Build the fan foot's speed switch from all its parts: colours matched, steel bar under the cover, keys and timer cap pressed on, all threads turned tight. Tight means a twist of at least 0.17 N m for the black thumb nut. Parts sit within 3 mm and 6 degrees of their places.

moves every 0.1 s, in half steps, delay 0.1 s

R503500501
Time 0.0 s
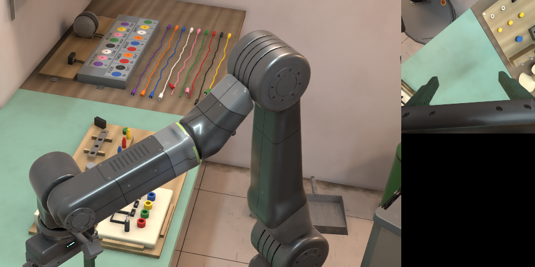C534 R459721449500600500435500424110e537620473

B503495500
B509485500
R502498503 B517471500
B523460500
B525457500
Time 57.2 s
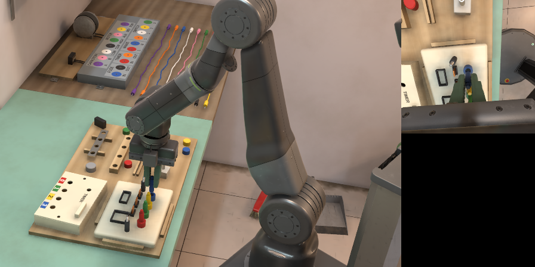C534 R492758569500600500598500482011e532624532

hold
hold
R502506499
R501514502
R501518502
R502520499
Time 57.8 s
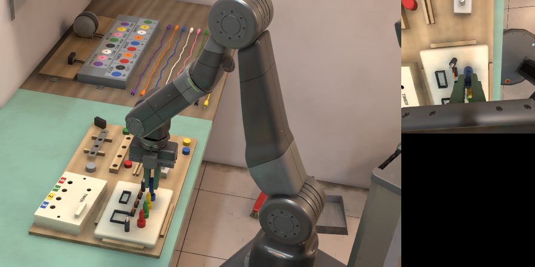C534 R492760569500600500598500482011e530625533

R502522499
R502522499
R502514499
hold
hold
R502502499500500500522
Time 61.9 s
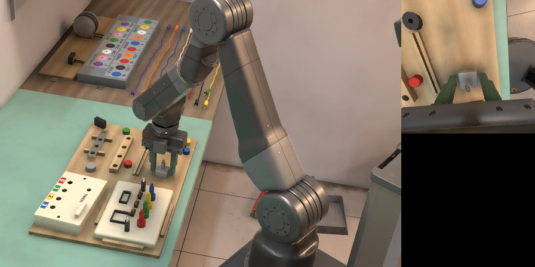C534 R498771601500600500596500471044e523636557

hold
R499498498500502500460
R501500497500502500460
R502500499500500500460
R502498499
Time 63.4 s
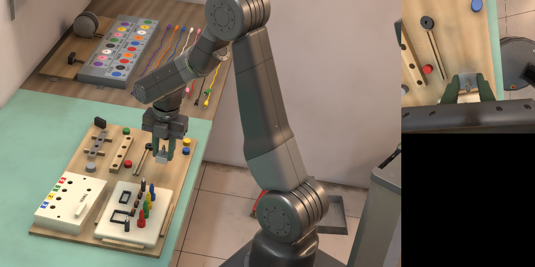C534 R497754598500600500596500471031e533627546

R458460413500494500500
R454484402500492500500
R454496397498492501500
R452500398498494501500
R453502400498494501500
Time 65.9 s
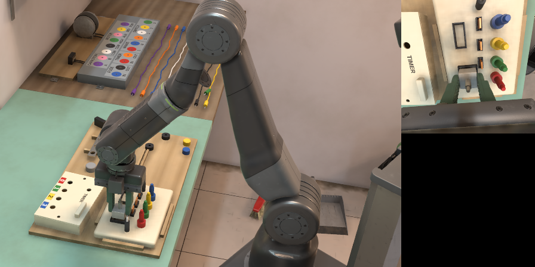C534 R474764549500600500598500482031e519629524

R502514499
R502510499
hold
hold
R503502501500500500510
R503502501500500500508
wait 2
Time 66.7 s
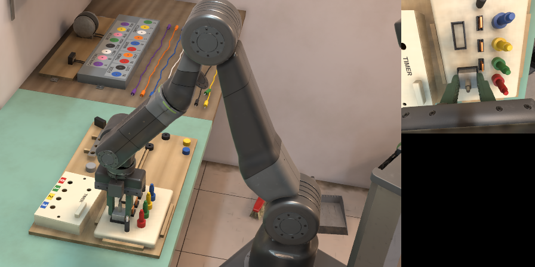C534 R474766549500600500598500482031e517630525

hold
hold
R502484499
R502462499
R498440513501504502500
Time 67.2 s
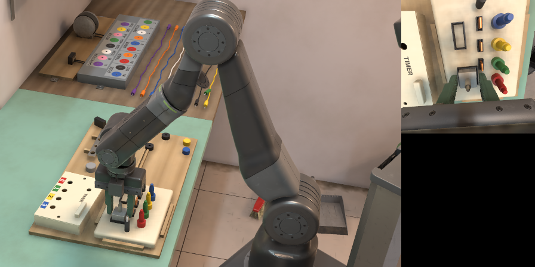C534 R474765549500600500598500482039e518629525

R493426533500510500500
R488436561500522500500
R482464590500540500500
R479490606500554500500
R476504609500562500500
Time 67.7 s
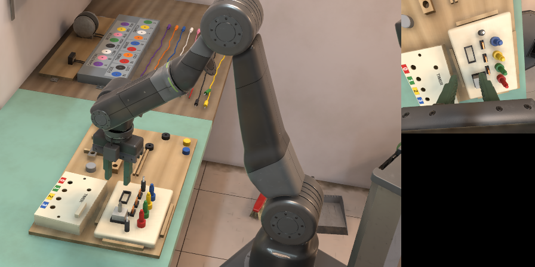C534 R470750565500600500591500460039e526626528

R476510609502566499500
R478512608502566499500
R478510608500564500500
R478510608500564500500
R478510608503566501500
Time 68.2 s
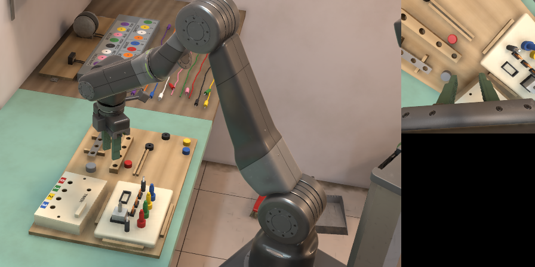C534 R463753595500600499551499414039e516635545

R478510608503566501500
R478510608501564502500
R478510608500564500500
R477510607502566499500
R475510608503566501500
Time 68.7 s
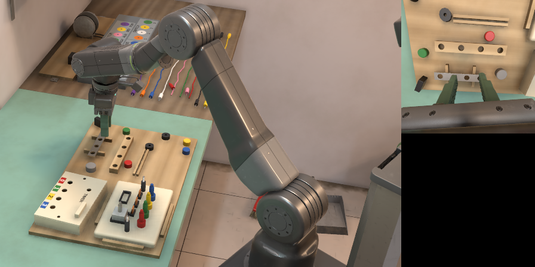C534 R456756626501600499491499400039e508649563

R477510607501562502500
R479514606501556502500
R481520589503542501500
R487524560502522499500
R492520532500510500500
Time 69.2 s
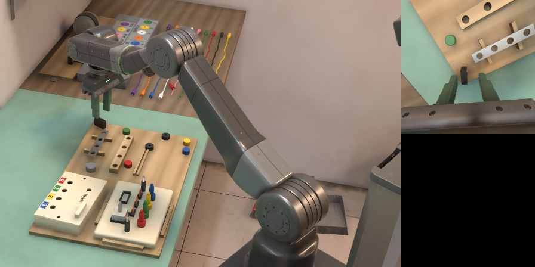C534 R450761653500600500444500417039e501670580

hold
R500500500
hold
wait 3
R500496496
hold
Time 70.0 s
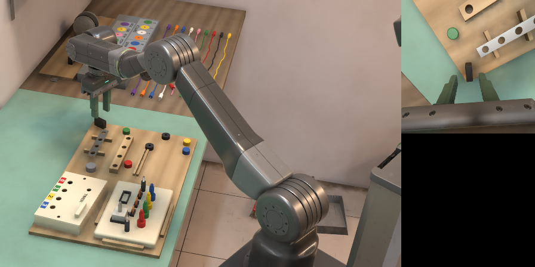C534 R450763655500600500442500418039e500676583

hold
hold
R501516497
R501532497
R501538497
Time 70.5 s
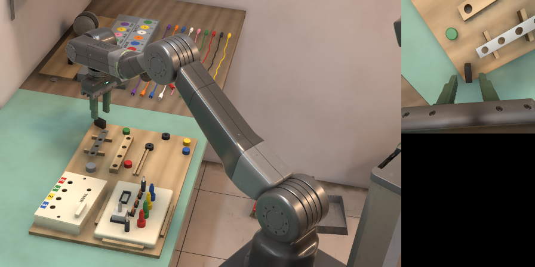C534 R449765655500600500442500418039e500676583

R502532499
R502518499
hold
hold
hold
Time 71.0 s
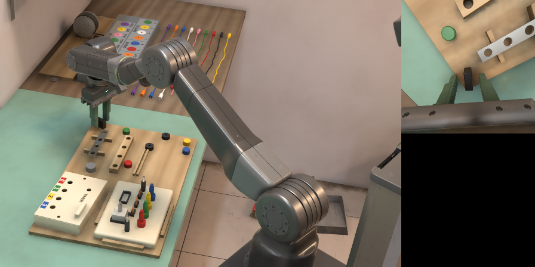C534 R449771655500600500442500418039e499679584

hold
R501498497501502502461
hold
R502498499500500500500
hold
hold
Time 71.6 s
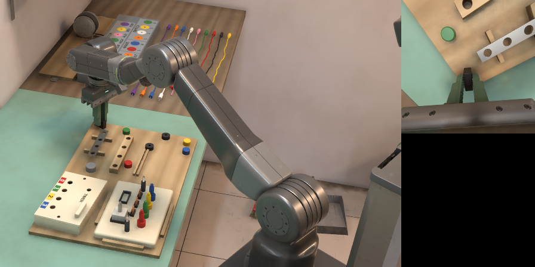C534 R449771655500600500442500419013e499679584

hold
R501486497
R500466496
R506448478500492500500
R516442447500478500500
R524450420500460500500
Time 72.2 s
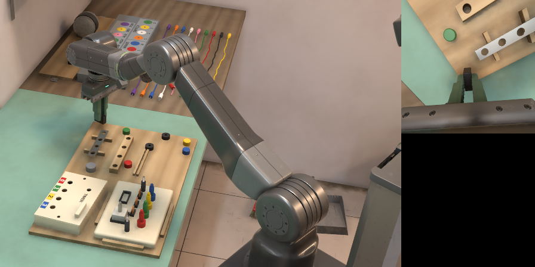C534 R450765653500600500444500417013e500674582

R529466404500440500500
R529482397500428500500
R530486394500424500500
R531488396499424498500
R531488396499424498500
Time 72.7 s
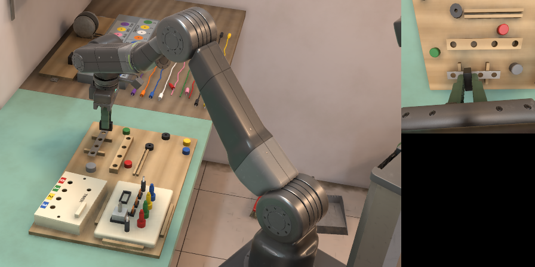C534 R457757628499600500497500400013e508651565

R531490396500424500500
R533488395500426500500
R533488395499426498500
R531488396499424498500
R531490396498424501500
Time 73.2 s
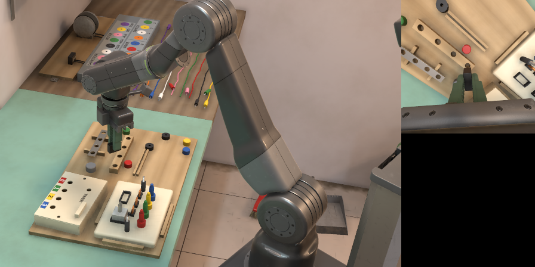C534 R466754599500600501564500423013e516636548

R532492397498424501500
R530502403499434498500
R527518409499450498500
R520532434498468501500
R511538466
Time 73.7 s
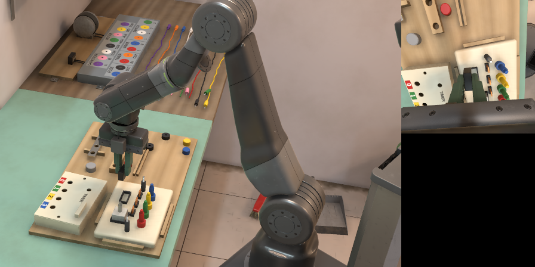C534 R474755572500600500597500476013e523628534

R504532491500498500500
R502516499
hold
hold
hold
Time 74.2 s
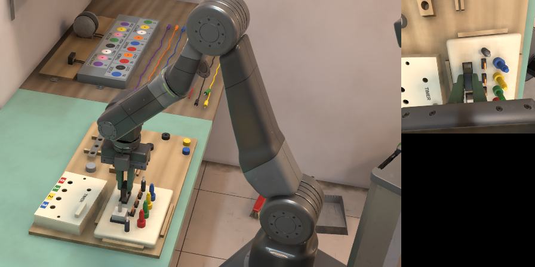C534 R475761568500600500598500482013e520629533

hold
hold
R501498502
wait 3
R502506499
R504514500
R503516501
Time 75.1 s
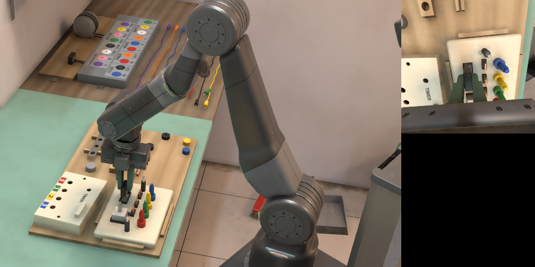C534 R475762568500600500598500482013e520630534

R502514499
R502514499
R502514499
R502508499
hold
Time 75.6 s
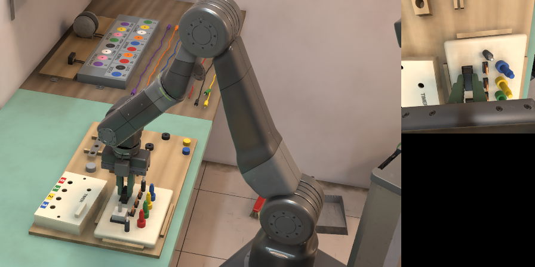C534 R475766568500600500598500482013e517632535

hold
R502502499500500500517
hold
hold
hold
hold
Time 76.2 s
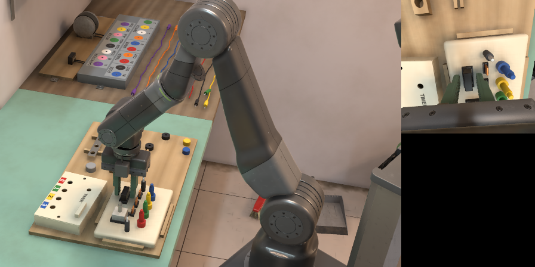C534 R475767568500600500598500482030e517632535

hold
R503486501
R503464501
R501446502
R499440507
R491452528
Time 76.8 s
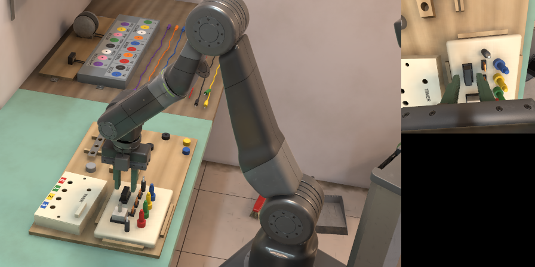C534 R475760569500600500598500482030e521629533

R477474561
R466498587
R463514598
R463520601
R463520601
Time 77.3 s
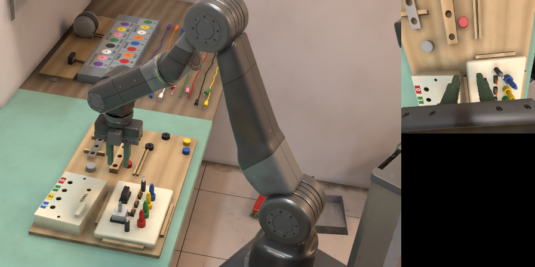C534 R468755586500600500598500482030e518632541

R462520599
R463520598
R463520598
R463520598
R467518585
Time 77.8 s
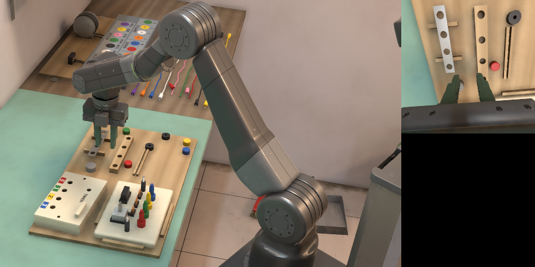C534 R457761614500600500598500482030e507647559

R477512561
R487506535
R496500514
hold
R502498499
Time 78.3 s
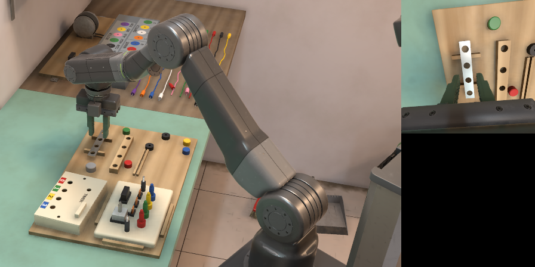C534 R451764629500600500598500482030e502657568

hold
R500508500
R499524498
R499534498
R501532497
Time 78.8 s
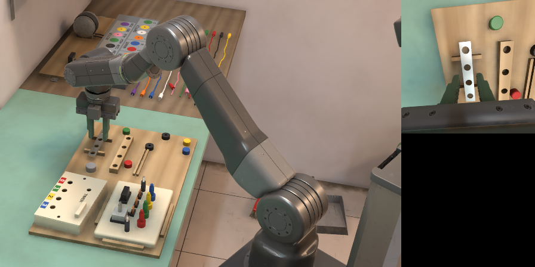C534 R451768629500600500598500482030e501658568

R503522498
R502510499
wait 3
R502498499500500500470
hold
hold
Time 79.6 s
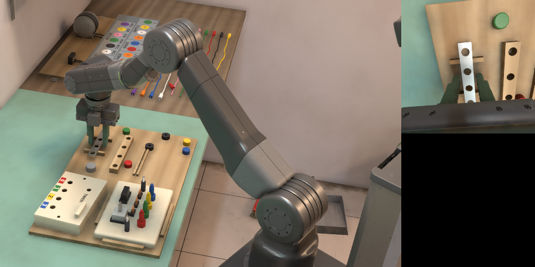C534 R451772629500600500598500482030e500661569

hold
hold
hold
R503486496
R504464495
R511444478
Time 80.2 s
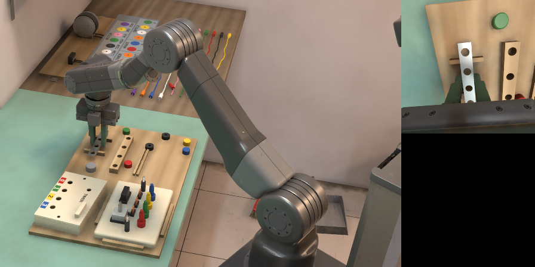C534 R451771628500600500598500482020e500660569

R526436449
R540442425
R548458409
R551472403
R553476402
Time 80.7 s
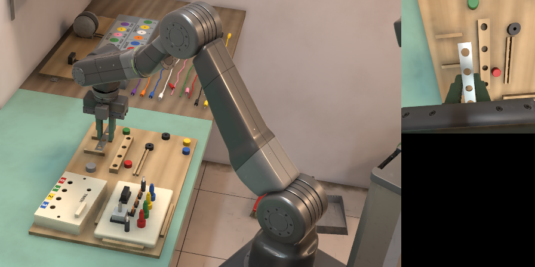C534 R459757614500600501598500482020e510644557

R553478402
R553478402
R551478403
R553478402
R553480402
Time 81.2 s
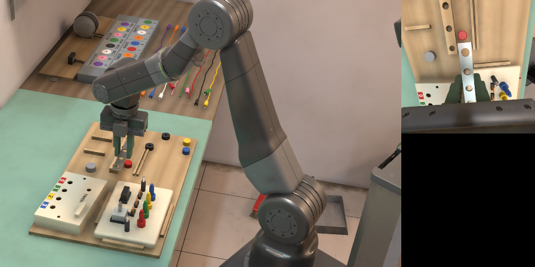C534 R473751587500600501598500482020e523629540

R553480402
R550490405
R545506413
R535524435
R518538467
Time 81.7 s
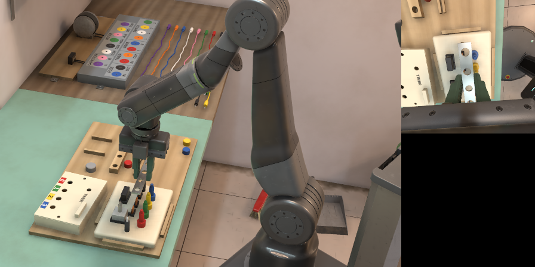C534 R488749559500600501598500482020e539621525

R506534490
R502516499
hold
hold
hold
